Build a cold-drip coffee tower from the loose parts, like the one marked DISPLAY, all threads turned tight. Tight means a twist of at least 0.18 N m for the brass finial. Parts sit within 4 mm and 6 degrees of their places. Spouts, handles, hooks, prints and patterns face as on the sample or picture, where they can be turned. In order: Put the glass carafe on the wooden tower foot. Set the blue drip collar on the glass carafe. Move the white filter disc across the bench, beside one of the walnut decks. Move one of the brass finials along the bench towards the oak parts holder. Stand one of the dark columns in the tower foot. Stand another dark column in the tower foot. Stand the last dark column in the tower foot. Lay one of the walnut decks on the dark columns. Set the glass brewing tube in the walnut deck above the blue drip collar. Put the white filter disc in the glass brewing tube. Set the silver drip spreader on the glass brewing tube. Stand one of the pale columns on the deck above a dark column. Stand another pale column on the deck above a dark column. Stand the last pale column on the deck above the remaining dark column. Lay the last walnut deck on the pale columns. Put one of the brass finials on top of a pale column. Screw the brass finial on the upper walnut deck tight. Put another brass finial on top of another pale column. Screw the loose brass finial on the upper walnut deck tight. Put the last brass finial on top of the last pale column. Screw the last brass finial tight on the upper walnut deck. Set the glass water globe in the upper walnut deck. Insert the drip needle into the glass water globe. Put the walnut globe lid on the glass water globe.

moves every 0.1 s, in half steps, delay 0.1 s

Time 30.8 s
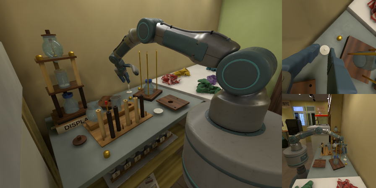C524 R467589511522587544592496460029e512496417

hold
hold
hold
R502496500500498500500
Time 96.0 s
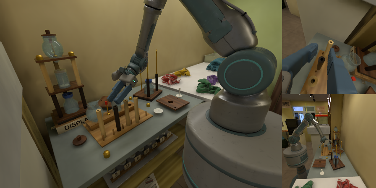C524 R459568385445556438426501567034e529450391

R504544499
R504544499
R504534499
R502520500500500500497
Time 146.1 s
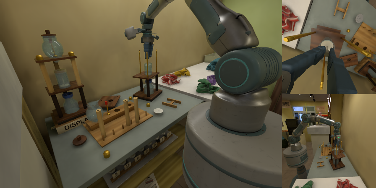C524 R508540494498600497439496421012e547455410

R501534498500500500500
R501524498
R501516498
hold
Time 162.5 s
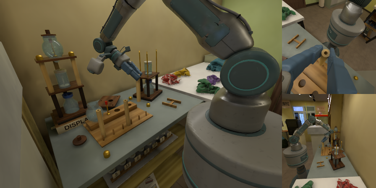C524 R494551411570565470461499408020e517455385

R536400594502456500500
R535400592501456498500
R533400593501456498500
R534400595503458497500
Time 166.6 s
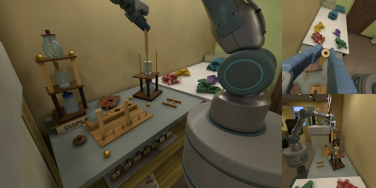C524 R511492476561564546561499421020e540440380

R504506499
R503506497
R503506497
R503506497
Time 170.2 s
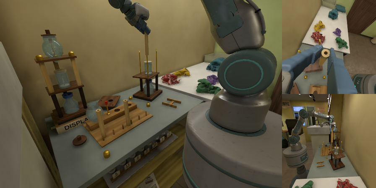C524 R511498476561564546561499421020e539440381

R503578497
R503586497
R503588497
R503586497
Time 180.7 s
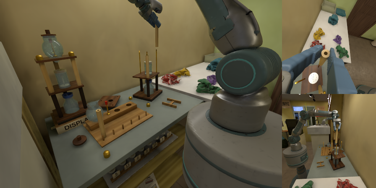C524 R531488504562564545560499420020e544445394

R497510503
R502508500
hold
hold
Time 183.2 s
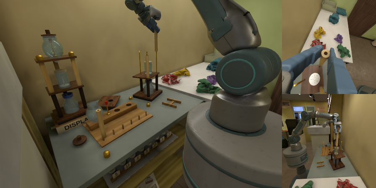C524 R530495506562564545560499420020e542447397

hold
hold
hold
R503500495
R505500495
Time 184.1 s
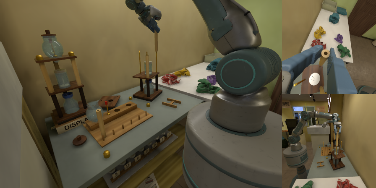C524 R530495506561565546560499420020e543447396

R498500500
R497500497
R499500494
R501500494
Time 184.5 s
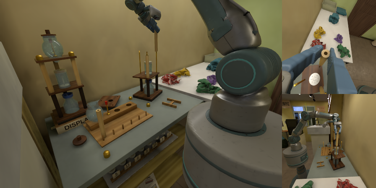C524 R530495506562564545560499420020e542447397

R505500495
R505502497
hold
R501506498
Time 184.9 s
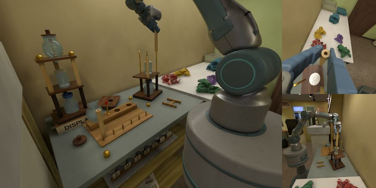C524 R530495505561564546560500420020e543446396

R502508500
R502510500
hold
R502498500
hold
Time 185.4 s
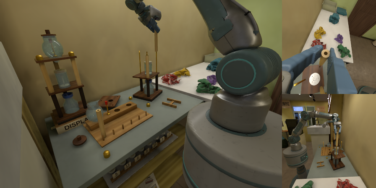C524 R530495505561564546560500420020e542447396

hold
hold
hold
hold
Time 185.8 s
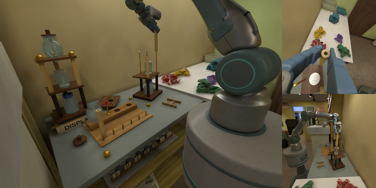C524 R530495506561565545560499420020e542447396

hold
R502500500
R500500498
R499500496
R501500494
R502500493
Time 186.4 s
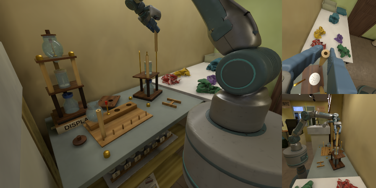C524 R530495506562564545560499420020e542447396

R505500495
R508500498
hold
R505500503
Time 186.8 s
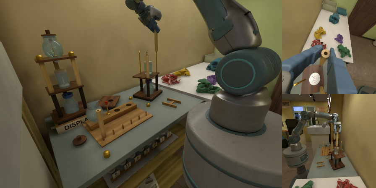C524 R530495505561565546560500420020e543446396

hold
R499500502
R498498499
R501500496
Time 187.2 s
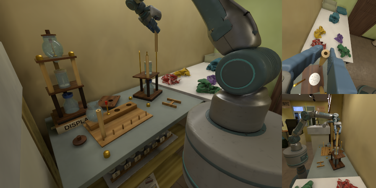C524 R530496506561565545560499420020e542447397

R503502495
R503502495
hold
R501500498
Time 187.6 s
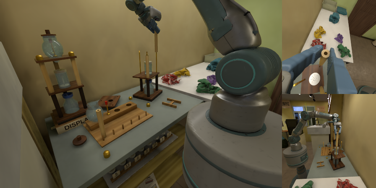C524 R530496506561565546560499420020e542447396

hold
hold
hold
R501518498
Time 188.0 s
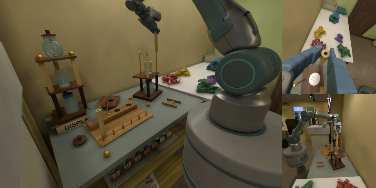C524 R530497506561565545560499420020e542447396

R501542498
R502566500
R501580498
R501588498
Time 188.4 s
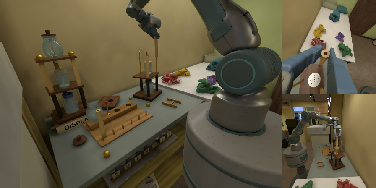C524 R530508506561565546560499420020e542447397

R501588498
R501584498
R501578498
R501560498
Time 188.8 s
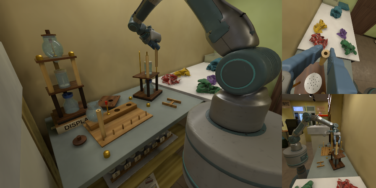C524 R530526505561564546560499420020e540451400

R501540498
R501524498
R501518498
hold
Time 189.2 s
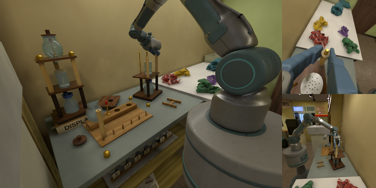C524 R530535505561565546560499420020e538453403

hold
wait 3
R501498498500500500514
hold
hold
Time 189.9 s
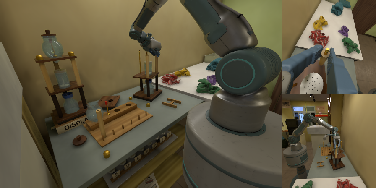C524 R530536505561565545560499420020e538454403

hold
hold
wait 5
R498490492
R492482483
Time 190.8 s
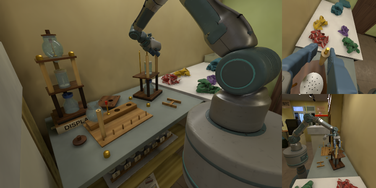C524 R530536505561565545560499420034e538454403

R477468475
R463458468
R449454461502496500500
R438456456504490499500
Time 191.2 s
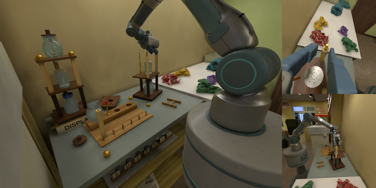C524 R525531501561565546560499420034e537451400

R418464442506484499500
R402476427504482499500
R400494411502482500500
R408512401500484500500
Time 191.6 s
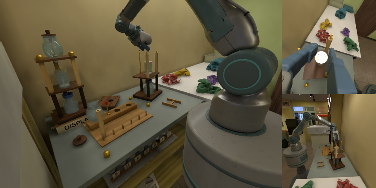C524 R511524491557563553567501426034e533447390

R420526392498486499500
R431536387495486497500
R440540383495488497500
R446542379495488497500
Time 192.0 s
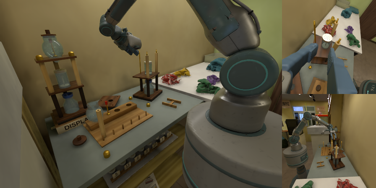C524 R490528467551562560576499435034e527445379

R447544377495486497500
R448546379495486497500
R450546379496486499500
R450548379496484501500
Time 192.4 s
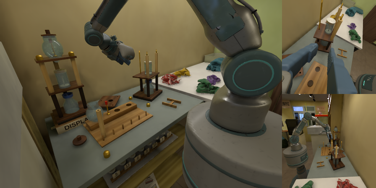C524 R477538441546562564583496444034e521445368

R451546376498484500500
R453546376498482500500
R453548376497480503500
R453548378497480505500
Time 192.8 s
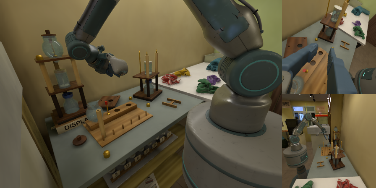C524 R466548415538562569589495454034e514447357

R456550381497480505500
R457550385497478503500
R463546402497480505500
R473542424499482504500
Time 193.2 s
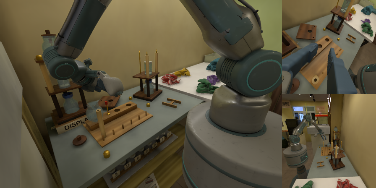C524 R457557393527563573594497467034e509451344

R484534452499486502500
R491524473500492502500
R497510488500496502500
R501502496498498500500
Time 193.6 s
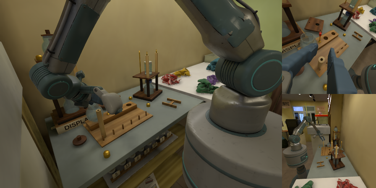C524 R452566378517563576598499479034e505455337

hold
hold
hold
R504516499
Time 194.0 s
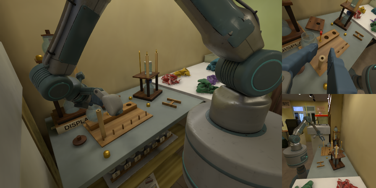C524 R452566378516564575598499480034e505455337

R504534499
R504546499
R502544500
R504534499
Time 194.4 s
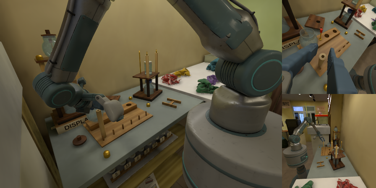C524 R452571378516564575598499480034e502458336

R502520500500500500497
R500508500
R496502499
hold
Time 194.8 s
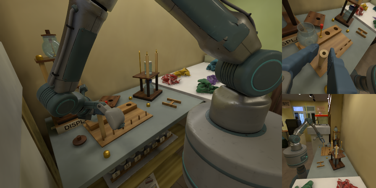C524 R452578378516564575598499479031e499461336

hold
hold
R502496500498500500480
hold
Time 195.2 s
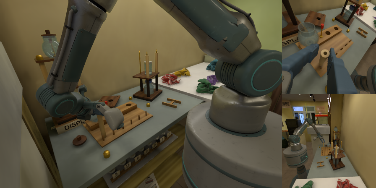C524 R451578378516564575598499479031e499462336

hold
hold
hold
hold
R504478499
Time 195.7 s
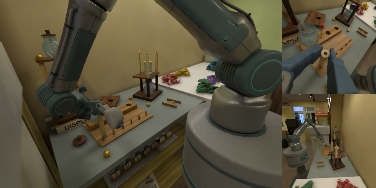C524 R451578378516565575598499479021e499461336

R504458499
R505446503500504502500
R507444513500508500500
R513436538500514498500
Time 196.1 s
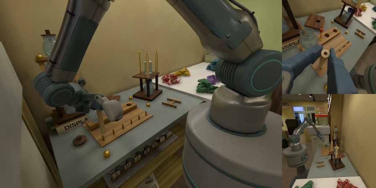C524 R451570379517565574598499478021e502458337

R524428564501518498500
R532422587501522498500
R535420601501524498500
R539422608501524498500
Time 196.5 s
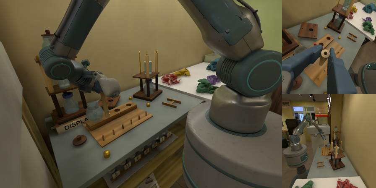C524 R456555394529565571593497464021e509451345

R541424609501522498500
R541424609502520500500
R541426609504518499500
R541426609504516499500
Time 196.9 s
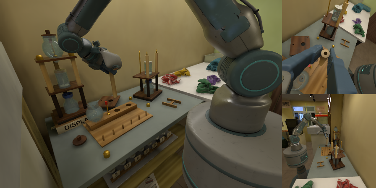C524 R463542415539565565587496451021e516447357

R543426609502514500500
R545426608502514500500
R545428608502512500500
R545428608504510499500
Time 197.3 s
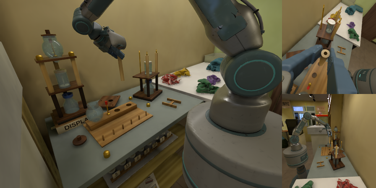C524 R473525441548565560580496440021e522444367

R547428608504510499500
R551428607502508501500
R551428607502506501500
R551428607504504501500
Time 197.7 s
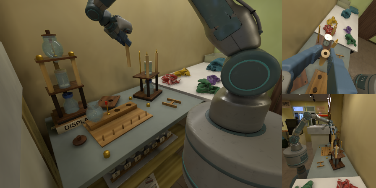C524 R483510465551565556576496435021e526445376

R551428607506504501500
R553428606
R552432603504502501500
R547440589
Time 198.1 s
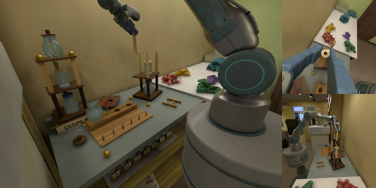C524 R492497485552564556574498433021e529447386

R539452575
R529466552
R520480532502500500500
R512488514
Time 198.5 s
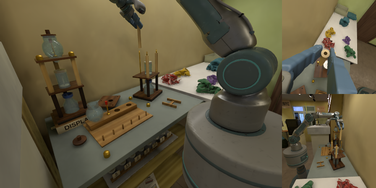C524 R500487503553564556573499432021e530452395

R505494503
hold
hold
hold
R497504505
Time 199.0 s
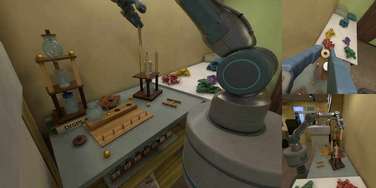C524 R501486504553564556573499432021e530453396

R492512510
R491516513500500502500
R492514508
R497510503
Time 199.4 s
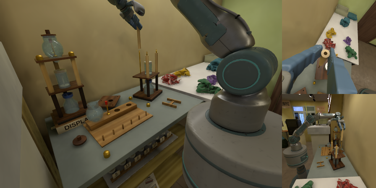C524 R499489506552564556573499432021e528456399

R502508500
hold
hold
hold
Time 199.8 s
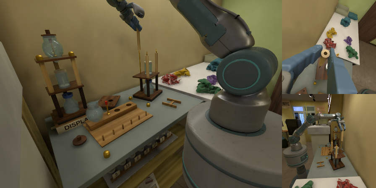C524 R498491507552564556573500432021e528456399

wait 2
R503500497
R503502497
R503502497
R503504497
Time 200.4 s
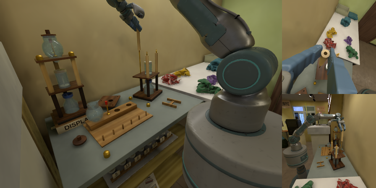C524 R498492507552564556573500432021e528456399

R503506497
R503506497
R503506497
R503506497
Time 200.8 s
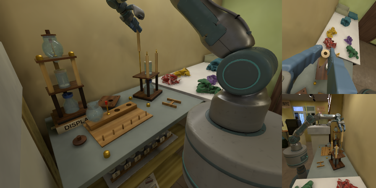C524 R498493506552564556573500432021e528456399

R503506497
R504506499
R504506499
R504506499
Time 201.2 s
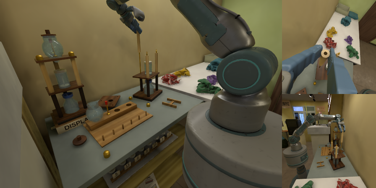C524 R498495506552564556573500432021e528456399

R503506497
R503506497
hold
hold
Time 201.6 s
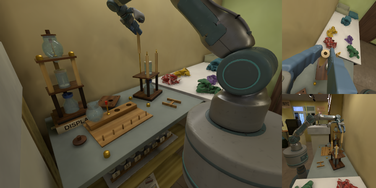C524 R498497506552564556573500432021e528456399

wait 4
R504496499
hold
hold
hold
R505518497
R505540497
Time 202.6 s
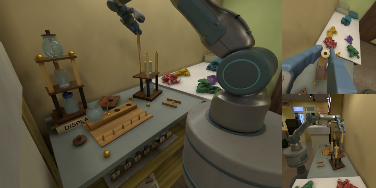C524 R498497507552564556573500432021e528456399

R504564499
R502580500
R502590500
R503588497
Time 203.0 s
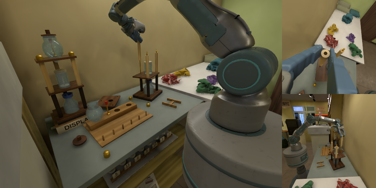C524 R498510506552564556573500432021e528457399

R503586497
R503578497
R503558497
R503540497
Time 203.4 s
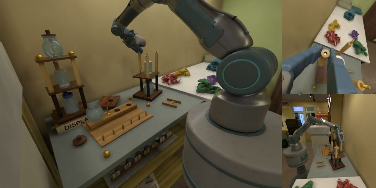C524 R499530506552564556573500432021e526460401

R503526497
R504518499
hold
hold
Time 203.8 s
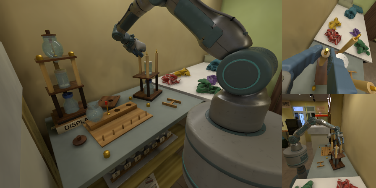C524 R499536506552564556574500432021e525461403

hold
R503498497500500500513
hold
hold
hold
